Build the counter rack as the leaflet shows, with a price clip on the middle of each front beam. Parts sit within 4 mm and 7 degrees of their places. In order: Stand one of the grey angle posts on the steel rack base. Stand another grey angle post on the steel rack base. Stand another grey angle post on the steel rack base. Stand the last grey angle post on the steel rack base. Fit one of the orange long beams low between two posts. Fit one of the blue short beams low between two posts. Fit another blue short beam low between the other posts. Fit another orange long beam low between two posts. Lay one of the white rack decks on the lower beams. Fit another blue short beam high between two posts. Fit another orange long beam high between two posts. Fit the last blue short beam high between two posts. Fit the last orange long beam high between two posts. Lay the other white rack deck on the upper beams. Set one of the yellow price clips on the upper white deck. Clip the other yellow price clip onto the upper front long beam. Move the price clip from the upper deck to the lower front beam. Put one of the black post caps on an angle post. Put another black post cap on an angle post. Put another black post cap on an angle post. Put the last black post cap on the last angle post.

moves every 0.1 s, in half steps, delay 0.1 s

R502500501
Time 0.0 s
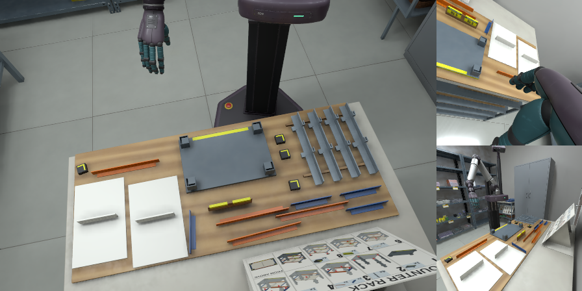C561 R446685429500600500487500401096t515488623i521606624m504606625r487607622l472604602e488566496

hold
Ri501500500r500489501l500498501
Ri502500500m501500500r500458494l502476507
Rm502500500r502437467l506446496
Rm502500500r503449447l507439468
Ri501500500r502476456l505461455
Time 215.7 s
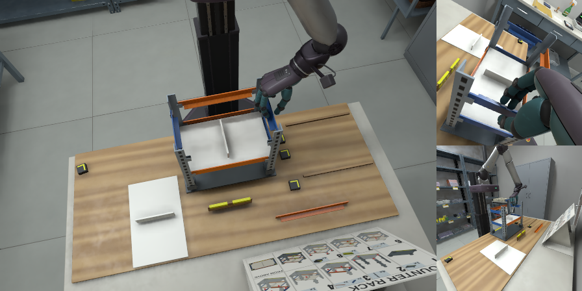C561 R526687377495598481401492488015t515532625i524561626m506561625r490540563l478539556e508566397

R512436502502494501500r500500502l501500502
R540436501504482501500
R573458501508468501500
R597482499510458501500l500500501
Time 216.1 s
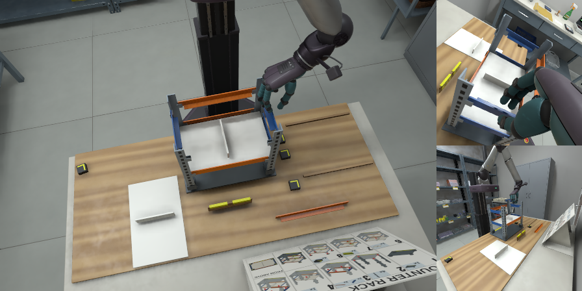C561 R529679377495598482402492484015t515532625i524561626m506561625r490540565l479539558e507560400

R607494496509454503500
R602498492509454503500
R598498491509454503500
R589498486509454505500e534524499
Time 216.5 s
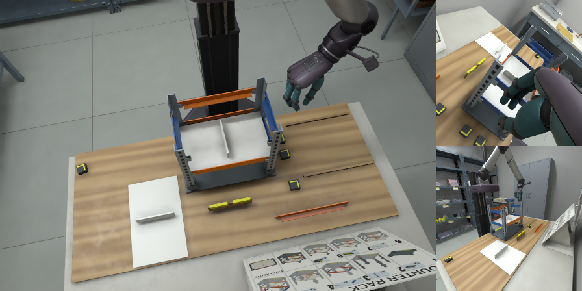C561 R549677376498599488411492455015t515532625i524561626m506561625r490540566l479539559e516563401

R580498481509454505500
R572500474507454504500
R563498468507454504500
R553498463506452506500
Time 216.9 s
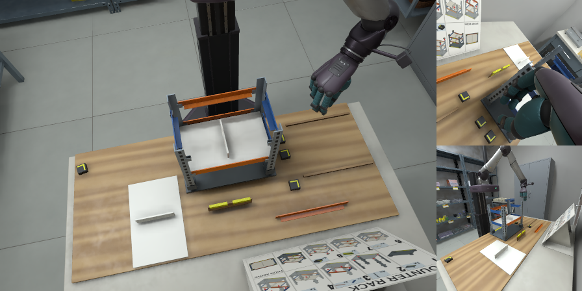C561 R562677373497600493425493435015t515532625i524561626m506561625r490540566l479539559e520566401

R542498457506452506500
R528502448506454508500
R516508440506454508500
R503530434504454508500
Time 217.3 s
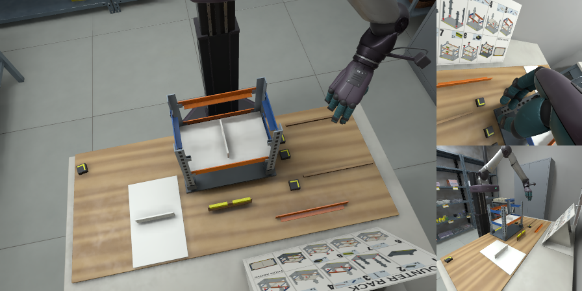C561 R570677366494600496447493416015t515532625i524561626m506561625r490540566l479539559e521568400

R493558428504454508500
R481586426502458507500
R474602426502460507500
R471610429500464506500
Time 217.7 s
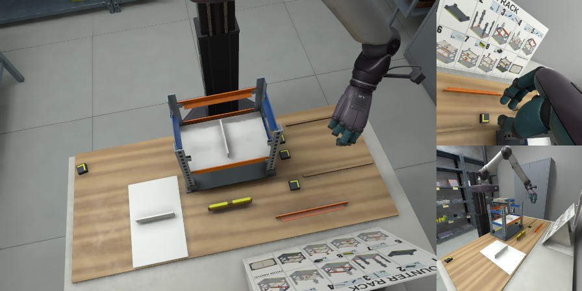C561 R570686353489599497472494404015t515532625i524561626m506561625r490540566l479539559e519574396

R470614433499464508500
R470616433500466506500
R470616433500466506500
R470616433500466506500
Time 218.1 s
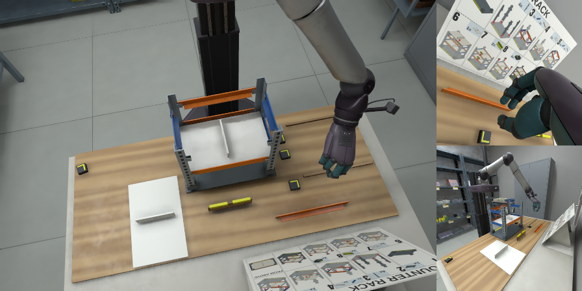C561 R566705340485599495494494400015t515532625i524561626m506561625r490540566l479539559e518588391

R469614435500466506500
R472604440500470506500
R475586449499474504500
R483554469499484502500
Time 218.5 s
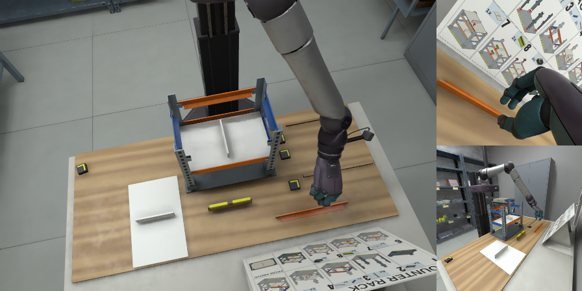C561 R560727327481598492516495401015t515532625i524561626m506561625r490540566l479539559e518609388

R490526486
hold
R497500501
hold
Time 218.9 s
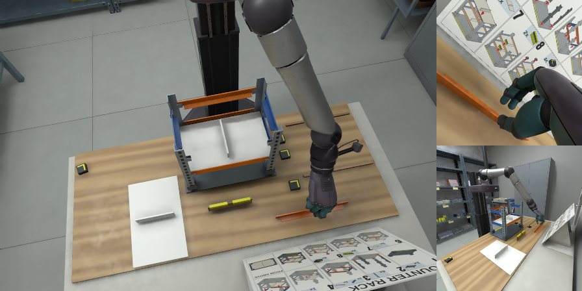C561 R559732324481598491522495402015t515532625i524561626m506561625r490540566l479539559e517612388

R497502501
R499520504498500499500
R501540504
R501552504
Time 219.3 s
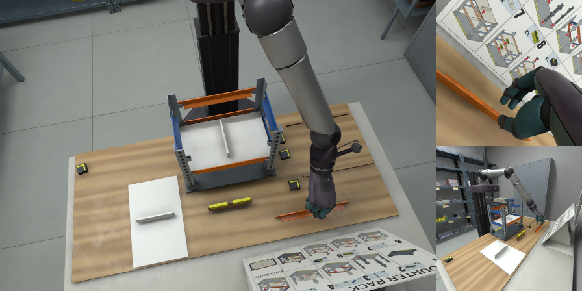C561 R559734324481598491521495402015t515532625i524561626m506561625r490540566l479539559e518613388

R499548502
R499532502
hold
hold
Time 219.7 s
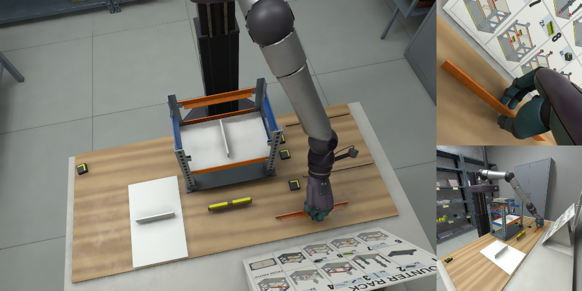C561 R559742324481598491521495402015t515532625i524561626m506561625r490540566l479539559e519621390

hold
Rt500507500i500494500m500495500
hold
Rt500507500i500494500m500495500
Rt500506500i500493500m500495500
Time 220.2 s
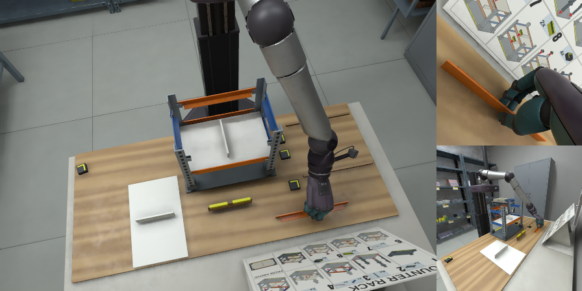C561 R559742324481598490521494402003t515538625i524556626m506557625r490540566l479539559e519622390

R497496503t500505500m500495500
R497478503t500502499i500497499m500495500e489484494
R497460501t501507498i498496498m500499499
R498444499t501513495i498495497m499498497r500500498l501501498
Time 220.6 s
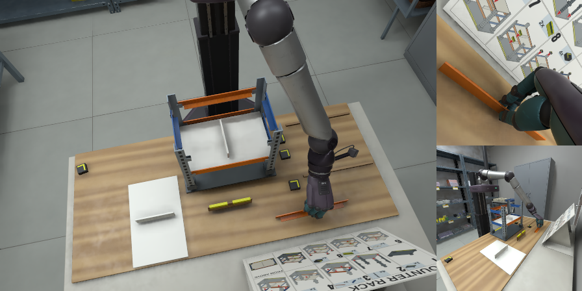C561 R559740324481598490521494402000t515538626i524552626m507553626r490540566l479539559e519621390

R499446502i499498499r500500497
R497460501t503513496i500500499m499496498l501500497
Rm500495498r500500497l500500497
Rr500500497
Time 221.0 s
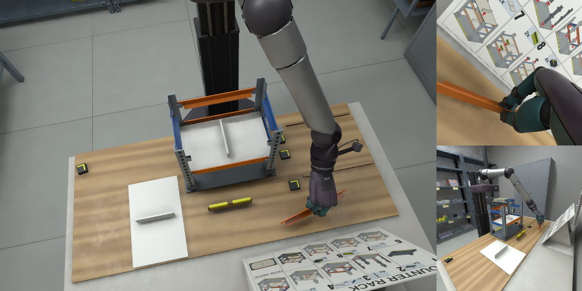C561 R559732324481598490522494403000t513539625i523550626m506555625r490540563l479539557e517613388

hold
Rt503512496i500499499r500500497l500501498
R498492506500502500500
R504464518501512503500
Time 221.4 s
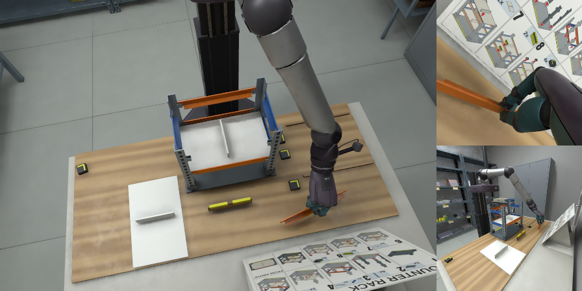C561 R559732324481598490521494402000t514539625i523550626m506555625r490540559l479540554e517612388

R512430534503526503500r500501498l500501498
R518398546503538503500
R518382553505544504500
R519376557507546504500r500501499l500501499
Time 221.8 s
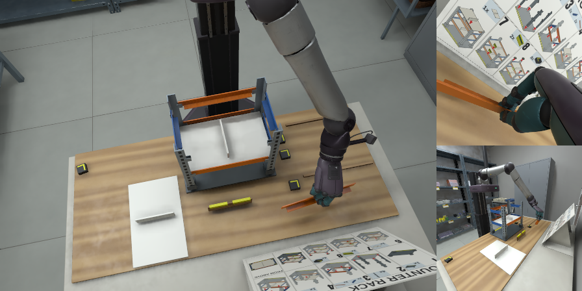C561 R562718331479598496502496400000t514539625i523550626m506555625r490541557l478541552e519600389

R519374557507548504500
R519376557507548504500
R517378556507548504500r499501499
R511388550507548504500
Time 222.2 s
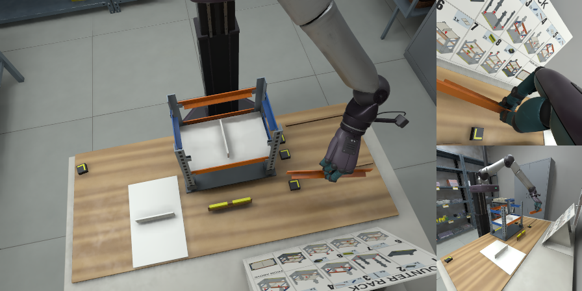C561 R565696341477597505474499403000t514539625i523550626m506555625r490541556l478542551e521586393

R502400545505548504500
R490416535501548503500
R483432526499548502500
R473448516498548499500
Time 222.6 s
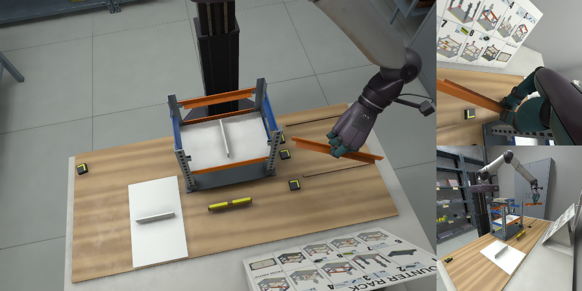C561 R566683347478597512451500413000t514539625i523550626m506555625r490542556l478542551e522580395

R467460510496548499500
R460468506494548498500
R460470506492548499500
R458472505492548499500
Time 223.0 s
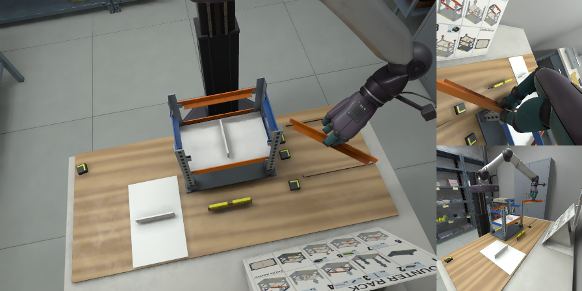C561 R560675349484598515426498433000t514539625i523550626m506555625r490542556l478542551e520577395

R460472506492548499500
R458474505494548498500
R460472506494548498500
R458472505494546498500
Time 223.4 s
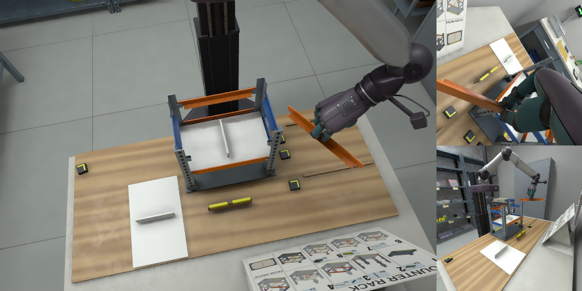C561 R554671349489598515411497454000t514539625i523550626m506555625r490542556l478542551e518575395

R460472506492546499500
R460472508492546499500t504512496i500500499m499495497r500501500
R460474508492548497500
R460474506494548498500
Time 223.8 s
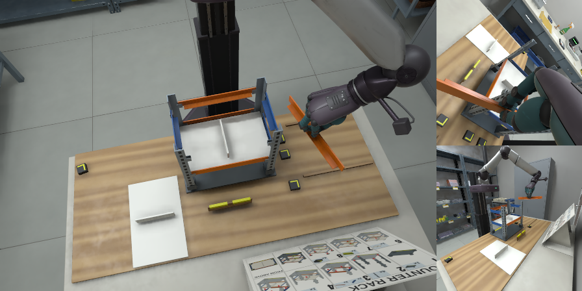C561 R548667350493599513402496481000t514539625i524551626m506555625r490542556l478542551e514573395

R460474506494548498500
R459476503494546498500
R457480502495546496500
R456486500496546494500
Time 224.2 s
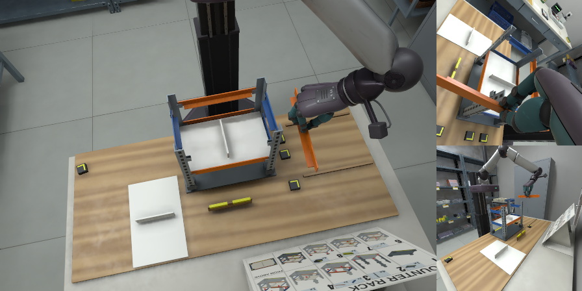C561 R541663350498600510401497510000t514539625i524551626m506555625r490543556l478542551e510571394

R454490497498548493500
R454492493498548493500
R453496490499548491500
R454498491499546491500
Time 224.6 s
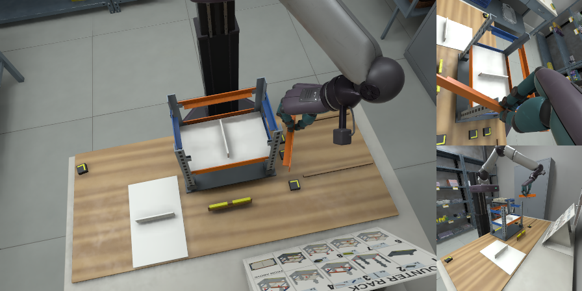C561 R533661349505600507409502542000t514539625i524551626m506555625r490543556l478542551e501571393

R454500493499546491500
R454500493499546491500
R453500490499546491500
R453500490499546491500
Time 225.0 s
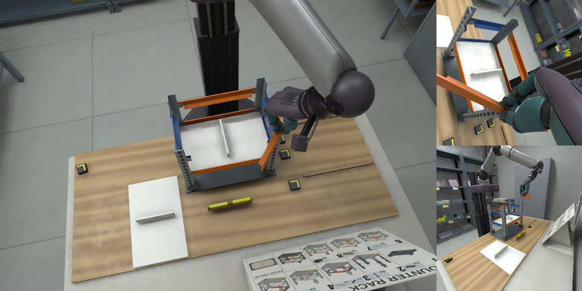C561 R527662348511599504422506562000t514539625i524551626m506555625r490543556l478542551e495571392

R453500490499548491500
R454500493499548491500
R454500493499546491500
R454502493499546489500i500499499m500496499
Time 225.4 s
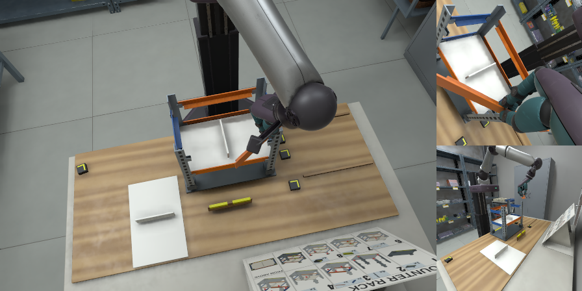C561 R518662345518598499447511584000t514539625i524551626m506555625r490543556l478542551e484572392

R452504492499546489500e432518501
R448508491501548490500e420532501
R446510490501546492500e417538502
R442516491503546491500e416544506
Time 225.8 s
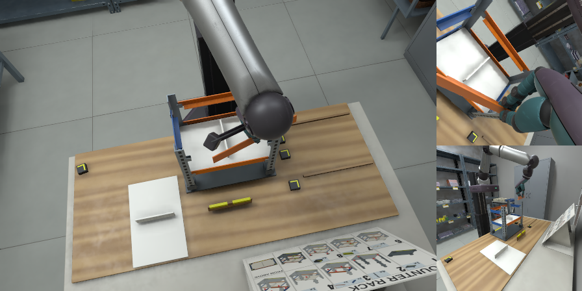C561 R511663343522597494470513594000t515539625i524551626m506555625r490543556l478542551e475574393

R442520491503546491500e422544507
R444520492503542491500e430544508
R451518494503536492500e440540509
R469510498502522494500e460530508
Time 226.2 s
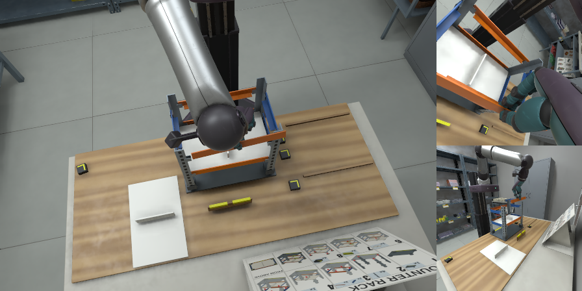C561 R501666341525596489496512599000t515539625i524551626m506555625r490543556l478542551e461581394

hold
R497500501
hold
hold
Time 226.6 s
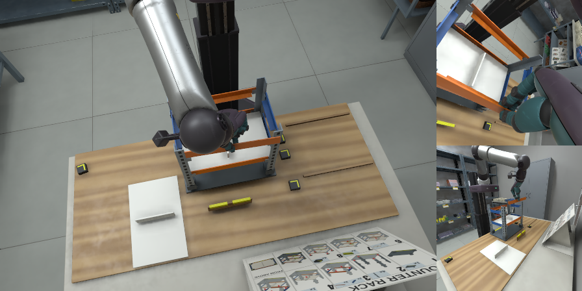C561 R498668341526596488503511599000t515539625i524551626m506555625r490543556l478542551e455584395

hold
hold
R501498504
hold
hold
R501498503
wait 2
R499520504509496505500
R498540506516492510500
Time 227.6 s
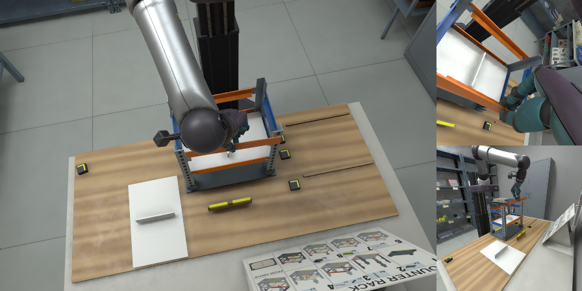C561 R498668341526596488503511599000t515539625i524551626m506555625r490543556l478542551e455584395

R497556509523490512500
R496556513523492512500
R494550523522494510500
R494540532519496506500
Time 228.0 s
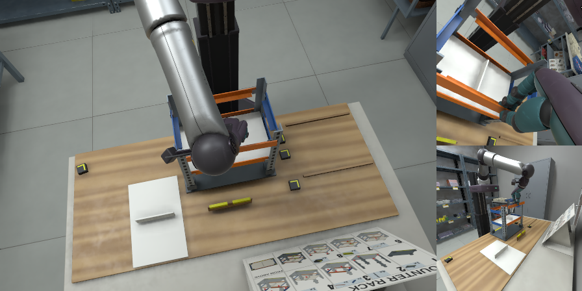C561 R497678343519598504498496600000t515539625i524551626m506555625r490543556l478542551e463595390

R496524526511498504500
R497510516
hold
hold
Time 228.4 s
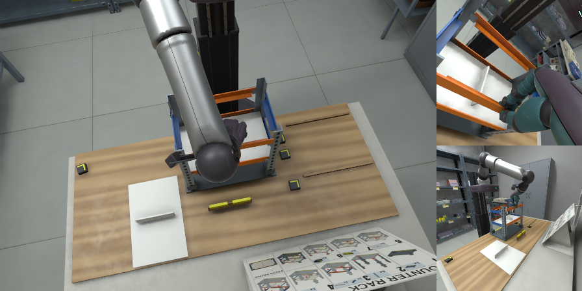C561 R497682347518598509497491600000t515539625i524551626m506555625r490543556l478542551e464597389

hold
R500498506502502501500
R501498509503506499500
R501498511503506499500
R499498508t502512496m500495497
R497498508
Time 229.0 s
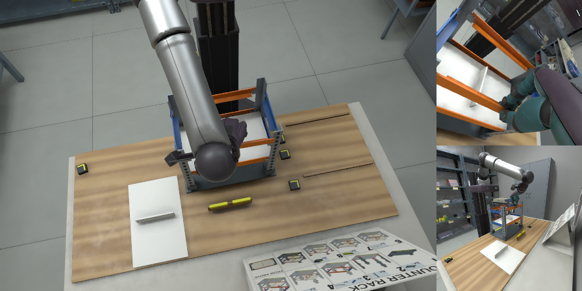C561 R497682347518598510499490599000t515539625i524551626m506555625r490543556l478542551e463598389

R494498504
R494500504
R494500504500498500500
R496500505500496500500
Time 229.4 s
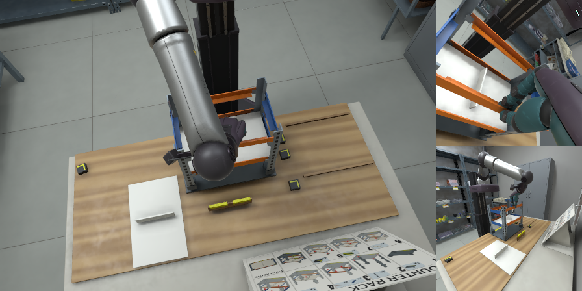C561 R496682348518598510500490599000t514539625i524551626m506554625r490543556l478542551e462597390

R497500508500494500500
R500502506
R501504504
R501510503
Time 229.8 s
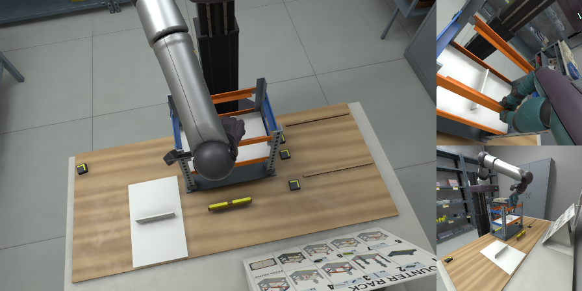C561 R496682349518598511497490599000t514539625i524551626m506554625r490543556l478542551e462597390

R501514503
hold
hold
hold
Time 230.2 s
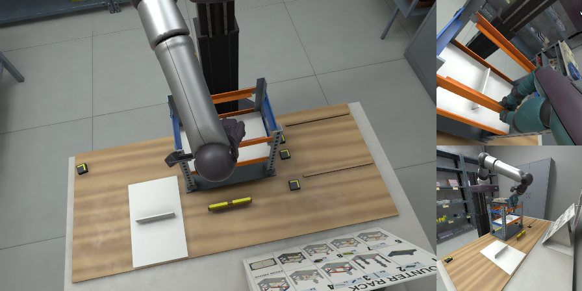C561 R496684349518598511497489599000t514539625i524551626m506555625r490543556l478542551e462599389

hold
R499504502
R499508502
R499512502
R499512502
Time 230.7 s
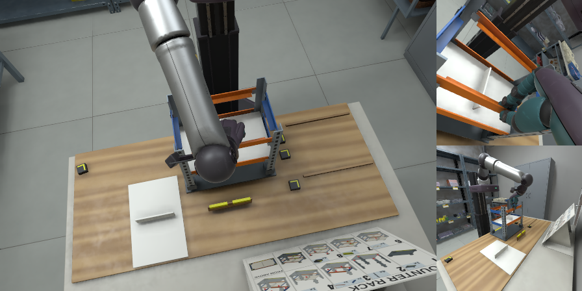C561 R496685349518598511497489599000t514539625i524551626m506555625r490543556l478542551e462599389

hold
hold
hold
Rt502510497i500501500m500497498
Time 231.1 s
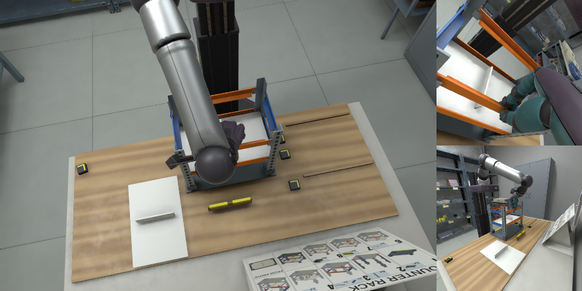C561 R496687349518598511497490599000t514539625i524551626m506555625r490543556l478542551e463600389

Rt501503499i500500501m500499499
Rt500499500i500501500m500501500
Rt500496500i500503500m500503500
Rt500495500i499505500m500505500
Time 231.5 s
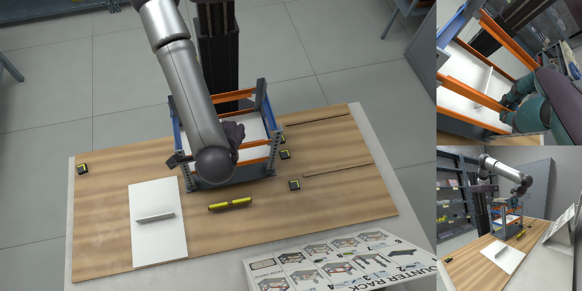C561 R496687349518598511497490599001t514538625i524552626m506556625r490543556l478542551e463600389

Rt501490499i499513500m500511500r500499502l501498503
Rt501493500i500510500m500506501r500498506l500499503
Rt501496500r500499504l500499504
Ri500501499m500499500r500499503l500499502
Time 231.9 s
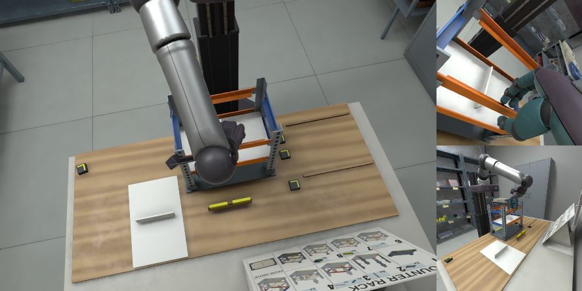C561 R496687349518598511497490599020t515529625i523563626m506565625r490541560l478541554e463600389

Rt500501500r500500502l501498504
R501494504
R498464506r500500502l501499504
R492434510500496500500r500500502l500500502
R472424527499482502500r500500502
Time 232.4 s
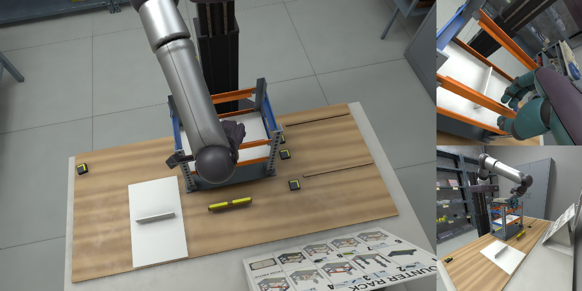C561 R496685349518598511497489599019t515530625i523563625m506564625r490541563l479539558e462599389

R452434549499468504500r500500502
R436450565499458504500
R430458569497456503500
R428468569497454503500
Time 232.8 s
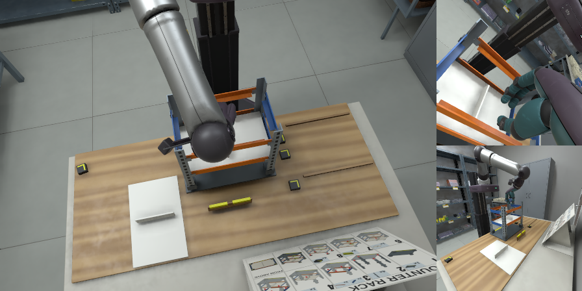C561 R489674355515598512482491598019t515530625i523563625m506564625r490541565l478539559e456587394

R429474567496454505500
R432482564498452506500
R433486560498452506500
R436492559497452503500
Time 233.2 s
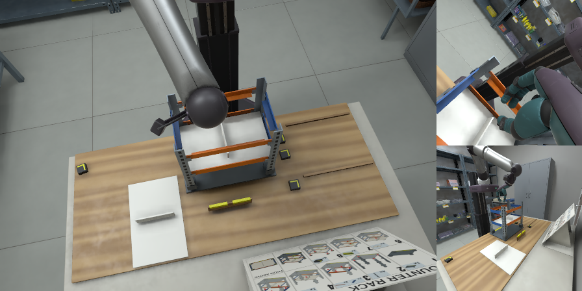C561 R476669367509599513456492589019t515530625i523563625m506564625r490541566l478539559e449575402

R437494557497454503500
R437496557497454503500
R437498555497454503500
R439498551495454503500
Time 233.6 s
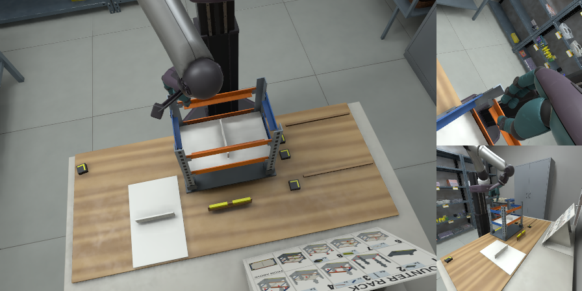C561 R465668377503599513432493573019t515530625i523563625m506564625r490541566l478539559e444567410

R442498546495454503500
R446498541495454503500
R451498534495454503500
R453498526493454502500
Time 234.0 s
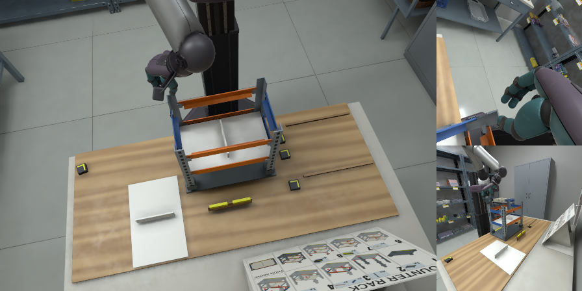C561 R453668385498599510413493548019t515530625i523563625m506564625r490541566l478539559e440558421

R455498521494452500500
R456498517494452500500
R459500516496454501500
R460498512494454500500e485476550
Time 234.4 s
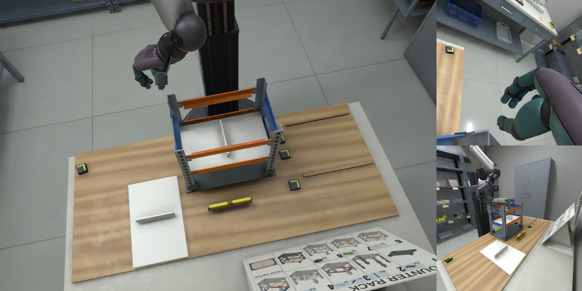C561 R445668388496600505403495522019t515530625i523563625m506564625r490541566l478539559e438552429

R461498510494454500500e485478552
R465498503494454498500e485480552
R467498497494454498500e488482549
R473498487494454498500e489486545
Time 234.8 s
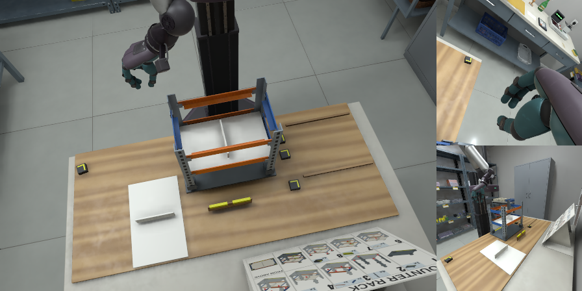C561 R439668389495600502400495497019t515530625i523563625m506564625r490541566l478539559e436549436

R477498480494452498500
R480500472494452498500
R484498467494454498500
R485498463495454496500
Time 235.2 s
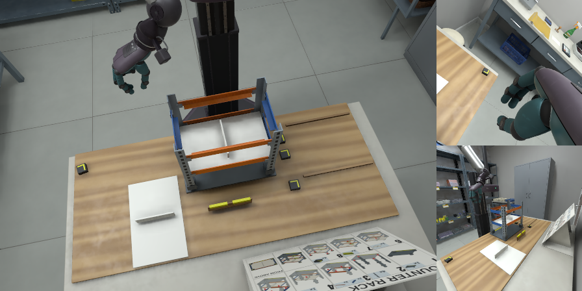C561 R434668385497600497406496466019t515530625i523563625m506564625r490541566l478539559e434547444

R486498460495454496500
R487498458495454496500e480508527
R489500452495454496500e478512522
R493498445495454496500e481514513
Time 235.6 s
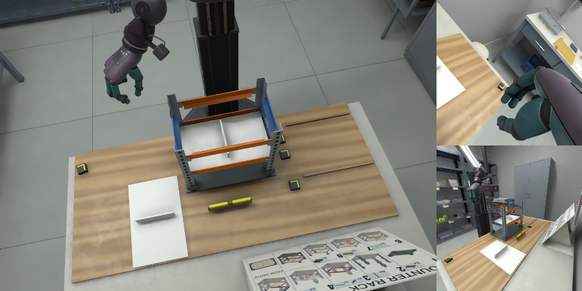C561 R432668377500600495419497441019t515530625i523563625m506564625r490541566l478539559e432548449

R496498437496452494500e485514501
R502498431497452495500e491514489
R504498425497454495500
R507500422497454495500
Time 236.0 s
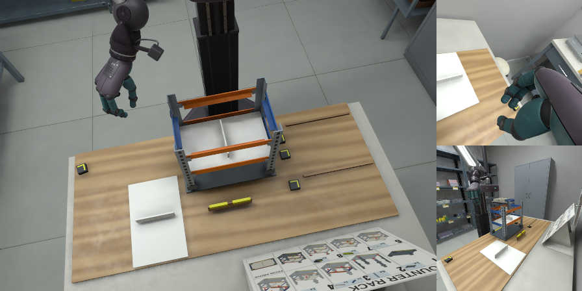C561 R431668368505600494436498423019t515530625i523563625m506564625r490541566l478539559e430549448

R506500420497454495500
R508506418497454495500
R509516417497454495500
R509542417497454495500
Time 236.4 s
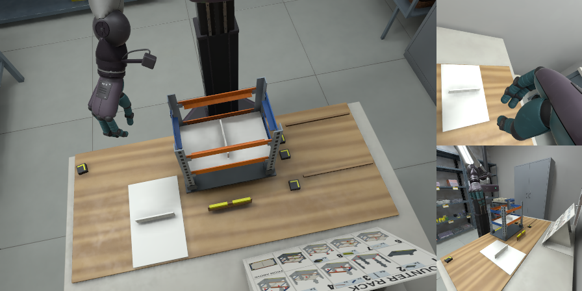C561 R432669354509599495460499408019t515530625i523563625m506564625r490541566l478539559e433550439

R510568419497456495500
R510596427499462496500
R510610438499470496500e482610420
R510620446499474497500
